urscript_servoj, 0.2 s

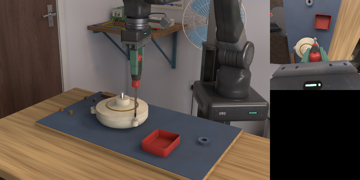R joints 41 41 52 0 88 74, 468 -449 226, -1 0 -100, 90 -43 -1, 31. Torso joints 430. Camera 1434 -517 529, -93 6 -36, 6 100 1
servoj([0.7240, 0.7179, 0.8991, -0.0039, 1.5306, 1.2937])
rq_move(182)
set_torso([0.430])

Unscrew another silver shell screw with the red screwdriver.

servoj([0.7240, 0.7200, 0.9029, 0.0008, 1.5181, 1.7559])
rq_move(205)
